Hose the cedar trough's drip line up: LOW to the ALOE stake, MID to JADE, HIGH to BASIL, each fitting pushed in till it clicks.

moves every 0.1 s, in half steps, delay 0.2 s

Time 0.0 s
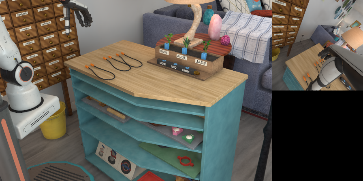C529 R407624670501600499543500590136t521485675i530648677m506649678r482650673l460647646e345555548

hold
Ri499500500m500497500
Ri497500500m500473498r500485502l500497502
Ri494500500m501438479r501441491l502469509
Ri493500499m502426446r502418458l509424494
Rm503449441r503434425l510416453
Rm502481461r502473443l505453435
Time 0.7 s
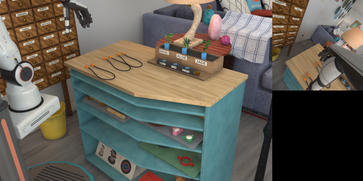C529 R407624670501600499543500590125t521485675i526649677m506612672r482622673l461635651e345555548

R500500500r501495475l502490452
Rm500499491l500501485
Ri500501500r501501493l501500494
R501500497501500502500t500506501i500496500
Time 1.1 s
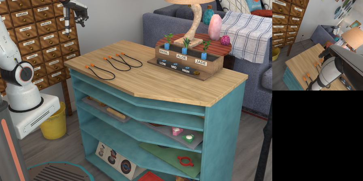C529 R407624670501600499543500590097t521484675i522643678m509562612r485557601l469555591e345555548

R505504496502502504500t500511501i500490500
R506510495504504505500t500513501i500488500
R510514493505504506500t500513500i500489500
R511518491503504507500t500512500i500488500
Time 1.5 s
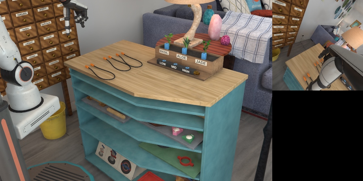C529 R407624670500600500543501590091t522489676i522640678m509562606r486557595l470555585e344555548

R513522490503504507500t500512500i500489500
R515526489506504508500t500512500i500489500
R515526489505504506500t500511500i500488493
R515526489504504505500t500509498i500488487
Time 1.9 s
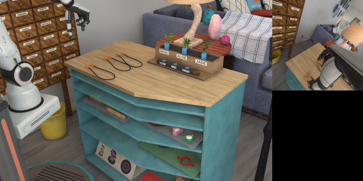C529 R409629668494600503546500589062t522508677i522621678m509562606r486557594l470555585e344555549

R513526490505504506500t500509492i502489480
R514526492505504506500t500510484i502490486
R513528490502504505500t500506488i502490493
R513526490502504504500t500504491i501490499
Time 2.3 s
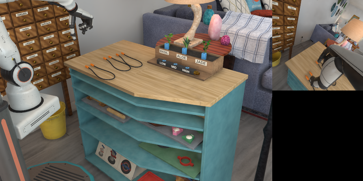C529 R412635666489599507548499588039t522522674i523603663m509562606r486557594l470555585e343554550

R513526490504504505500t501507492i500495500
R511528491504504505500t502511494i500497500
R512528492502504504500t502510497
R512528492502502505500t501507499
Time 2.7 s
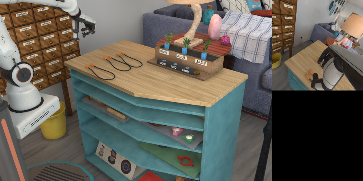C529 R414641664485598510551499586024t522531658i525592657m509561606r486557594l470555585e343554552

R512528492504502505500t500498499i501496499m500500499r499500499
R511528491503504503500t500506496i502487495m500500496r499500496l500501497
R509528491502504504500t501502500i499500500m500501500r500499500l500501500
R510528493502502505500t501508498i500497498m500501500r500500499l500500499
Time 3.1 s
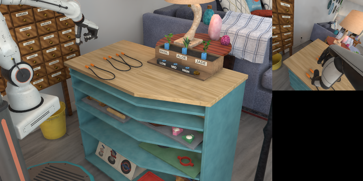C529 R417647663481597513552499585014t524541654i525590656m509561605r486557594l470555585e345554555

R510528493504502505500t500499502i499506502m500500503r500500502l500500502
R510530493503504503500
R508528494503504503500m500500501
R506528495502502505500
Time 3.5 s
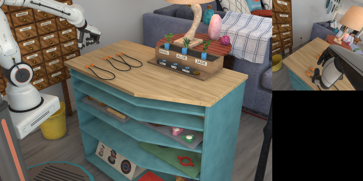C529 R419654662478596515554500584007t525546653i525586655m509562604r486557593l469556584e347553557

R506530495502502505500
R507530497503504503500
R507530497503504503500
R505528496502504504500
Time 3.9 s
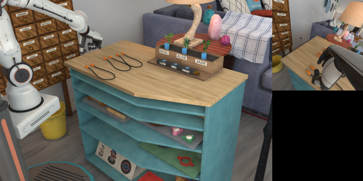C529 R420660661474595517556500583012t524543655i525590656m509562605r486557594l469556585e351553560

R503530497502502504500
R504530498503502503500
R504528498503502503500
R500530500502502504500
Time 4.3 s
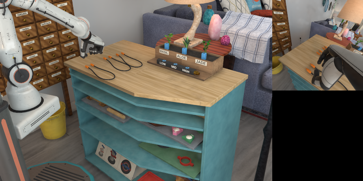C529 R421667660472594520558500582012t524543655i525590656m509562605r486557594l469556585e354553563

R501530502
R499530503503502501500
R497530503
R496528502500502500500
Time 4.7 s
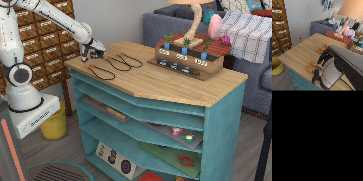C529 R421674661470593521558501581012t524543655i525590656m509562605r486557594l469556585e359553567

R497522503
R497516503
R498512501
R497506499
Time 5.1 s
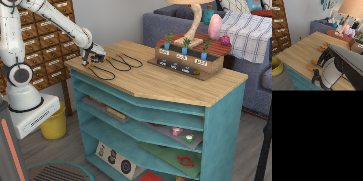C529 R421680662469593522559500581012t524543655i525590656m509562605r486557594l469556585e363554570

hold
hold
hold
hold
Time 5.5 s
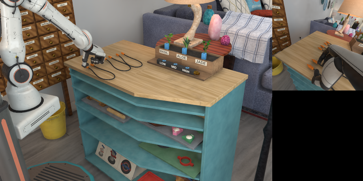C529 R420682662470593522559500581012t524543655i525590656m509562605r486557594l469556585e364554571

R485500507
R471502513499500503500
R464506514497500503500
R470510511497500503500
R480514505
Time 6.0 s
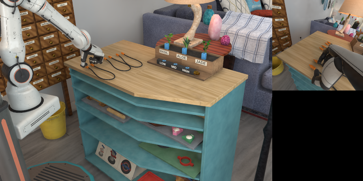C529 R417683663469593522559501581012t524543655i525590656m509562605r486557594l469556585e363554570

R490518498
R494514492
R492508488
R492504486
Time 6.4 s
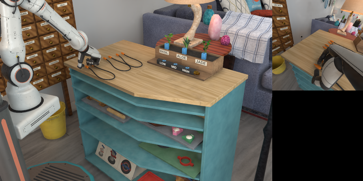C529 R412686665468592520559503581012t524543655i525590656m509562605r486557594l469556585e363554572

R492508486
R492510488
R495508494
hold
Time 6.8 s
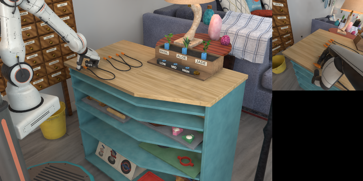C529 R411688662468592521559503581012t524543655i525590656m509562605r486557594l469556585e363554571

R499500498
hold
hold
hold
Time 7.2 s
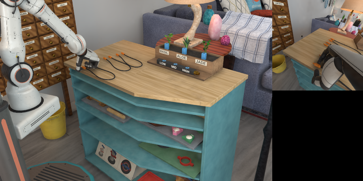C529 R410689661467592521559503581012t524543655i525590656m509562605r486557594l469556585e363554571

R499502498
R499504498
R500504500
Ri500501501
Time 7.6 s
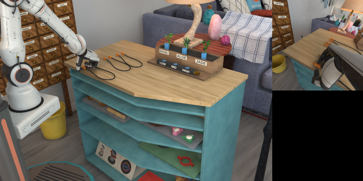C529 R410689661467592521559503581012t524543655i525590656m509562605r486557594l469556585e363554571

hold
Ri499502501
Rt500504500i499499501
Rt500506500i500496501
R499502498
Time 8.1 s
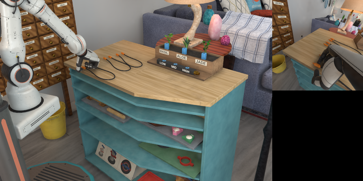C529 R410689661467592521559503581012t524543655i525589656m509562605r486557594l469556585e363554571

Rt500499500i500496501
Ri500496500
Ri500495500
hold
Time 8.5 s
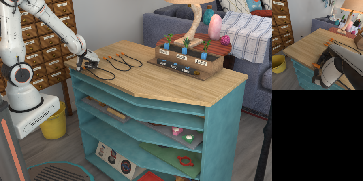C529 R410689661468592521559503580007t524545655i525586656m509562605r486557594l469556585e363554571

Ri500496501
Ri500496501
Ri500495500
Ri500495500
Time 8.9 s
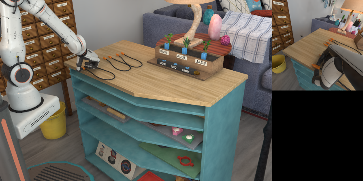C529 R410689661468592521559503581006t524544655i526581656m509562605r486557594l469556585e363554571

Rt500503500i500499500
Rt501506498i501498498m500500499r500500498l501500499
Rt501509497i501496497m500500496r500500496l501500496
Rt501509497i501494497m500500495r500500496
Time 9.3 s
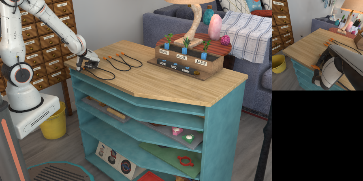C529 R410689661468592521559503581004t524544655i526577657m509562605r486557594l469556585e363554571

Rm500500495r500500496l501501496
Rt501509497i501494498m500500495r500500496l501501496
Rm500500496r500501496
Rm500500496r500501496l500501497
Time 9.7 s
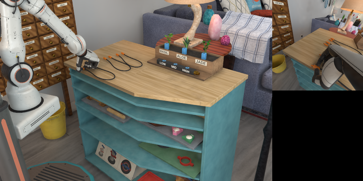C529 R410689661467592521559503581001t524546655i527576655m509562600r486557589l470556580e363554571

R500498500t501511495i501492496m500500496r500501496l500501497
R504488498501502497500t502520491i503485491m500501496l500501497
R512476492502502495500t503525487i504480487m500501497r499502498
R532464483501504488500t504528485i505478485m500501497r499502498l500501498
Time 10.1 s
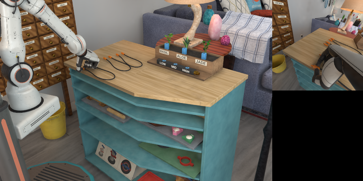C529 R410689661467592520559503581001t524547655i527575656m509562594r486558584l470558576e363554571

R552462475498504481500t505526486r500502498l500501498
R569464469493502475500t504521489i504482488m500501497r500501497l500501498
R579470467489500470500t504523488i504480487r500502498
R586478466484500470500t505526486i505478485m500501499
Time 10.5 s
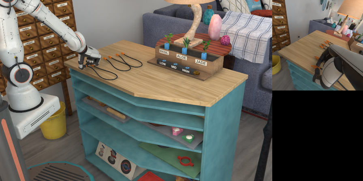C529 R417683658476595522561497579000t523549654i527575656m509563590r486560581l469559573e358553566

R586480468482500471500t505527485i505477484
R590484466482500471500
R591486468483502472500
R592486470484502474500
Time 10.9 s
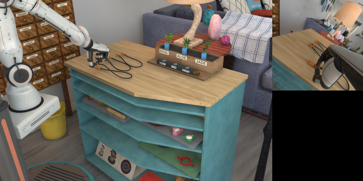C529 R437678650497599512560492580000t523549654i527575656m509564588r486561579l469560572e356553564

R591488473484502474500
R593488474484502474500
R592488476484500474500
R595486477484500474500
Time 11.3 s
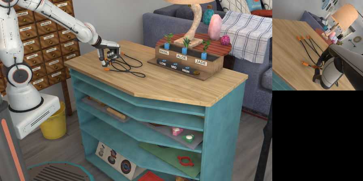C529 R458675643516599500559490580000t523549654i527575656m509564588r486561579l469560572e360554567

R593488478484500474500
R593488483483498472500
R595486488483496472500
R593484493483496472500
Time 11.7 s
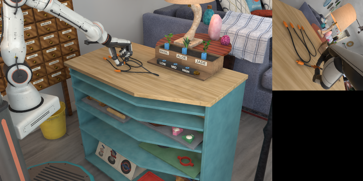C529 R477672637531595491557489581000t523549654i527575656m509564588r486561579l469560572e369555571

R594482495484494470500
R590482501483490468500
R587480509483486468500
R580482517485484467500
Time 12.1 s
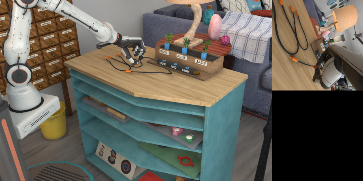C529 R502669634551584479552490585000t523549654i527575656m509564588r486561579l469560572e379558576

R570482519485484467500
R559484524486482469500
R552486527487480471500
R539490529489480474500
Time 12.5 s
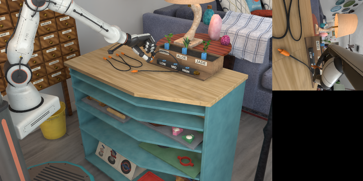C529 R521665636570567477539490591000t523549654i527575656m509564588r486561579l469560572e388562580

R527492527492482477500
R516494521495486485500
R508496514496490491500t506527485
hold
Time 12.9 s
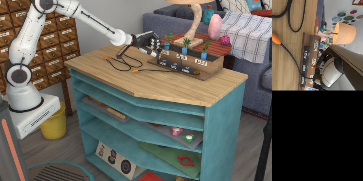C529 R531662643584551482525493597000t523549654i527575656m509564588r486561579l469560572e395566583

R498498501501498497500
Rt505523488i504480487r499501499
Rt505519491i503484490m500501498r499501497l500501498
Rt504515493i502488493m500501497
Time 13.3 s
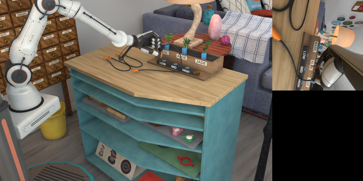C529 R533661645587547485520494598000t524549654i527575656m509564588r486561579l469560572e396567583

Rt504512495i501490495m500500499r500501499l500500499
Rm500499501r500500501l501499501
R497496497
hold
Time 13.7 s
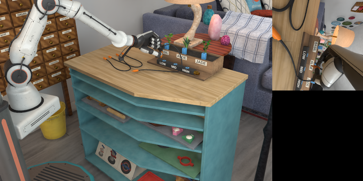C529 R533661645587547486520493598001t524548654i526576656m509565586r485562577l468561570e396567583

hold
Ri502489494m500500502l501500501
hold
hold
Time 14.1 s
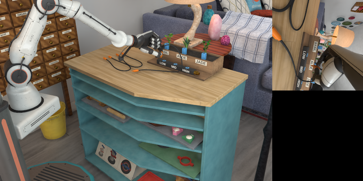C529 R532661645587547486520493598000t525548654i526576656m509564587r486562578l468560571e396567583

hold
hold
hold
R499498503499498498500
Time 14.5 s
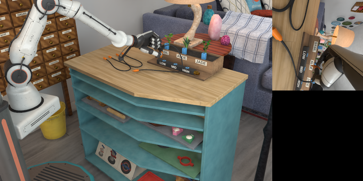C529 R532661645587547486520493598000t525548654i526576656m509564589r486562579l469560572e396567583

R502500510498494495500
R507504521496488491500
R512506532492484488500
R514508537492482488500t502514494i503488492
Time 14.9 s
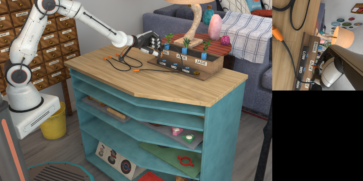C529 R533661646588545487518494598000t525548654i526576656m509564589r486562579l469560572e397568583

R515512539494482487500t502516492i503485490
R513512529498486490500t502519491i503483489
R509512520497488493500t503522489i502480487
R506508508498492496500t504524488i502478485
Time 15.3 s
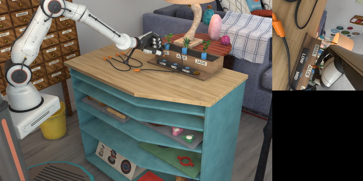C529 R536663654593537496505498600000t525549654i529576656m509564589r486562579l469560572e402572586

R503508503t504521489i503481487
Rt504521490m500500499
Rt503517493i502485491m500500498r500501499l500500499
Rt503512495i501489494
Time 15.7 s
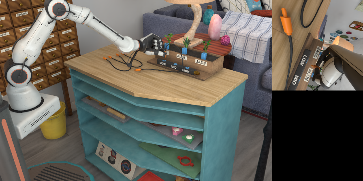C529 R539666658594534501499500600000t524549654i527575656m509564589r486562579l469560572e406575588

Rt503511495r500500499
Rm500500501r500499500l501500501
hold
hold
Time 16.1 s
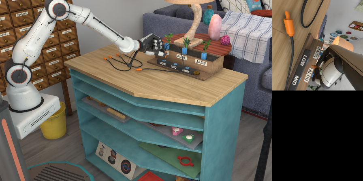C529 R538666658594534501499500600000t525549654i526576656m509564587r486562578l468560571e406575588

hold
hold
hold
hold
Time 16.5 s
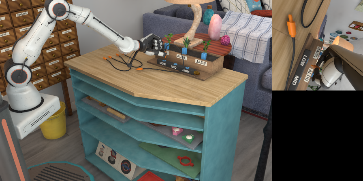C529 R538666658594534501499500600000t525548654i526576656m509564588r486561579l468560571e406575588

hold
hold
R494506505
R489516509
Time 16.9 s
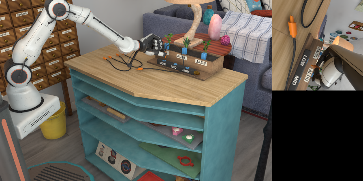C529 R538666658594534501499500600000t525548654i526576656m509564588r486561579l468560571e406575588

R491520509
R495516504
R496512502
R497510499
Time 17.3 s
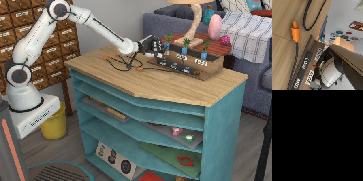C529 R537669659594534501499500600000t525548654i526576656m509564588r486561579l468560571e407576589

R497510499
R497508499
R497502499
hold
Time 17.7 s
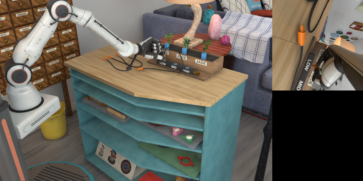C529 R537673660594534501499500600000t525548654i526576656m509564588r486561579l468560571e408578590

hold
hold
hold
hold
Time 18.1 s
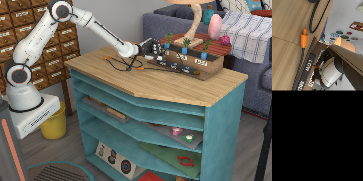C529 R537673660594534501499500600000t525548654i526576656m509564588r486561579l468560571e408578590

hold
hold
R497500499
R497504499
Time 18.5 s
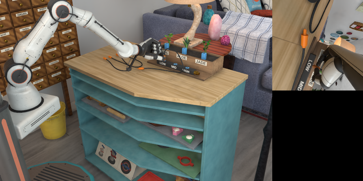C529 R537673660594534501499500600000t525548654i526576656m509564588r486561579l468560571e408578590

R497510499
R497516499
R497522499t502513494i503488492m500500501r499500501
R497528499t502516493i503485490
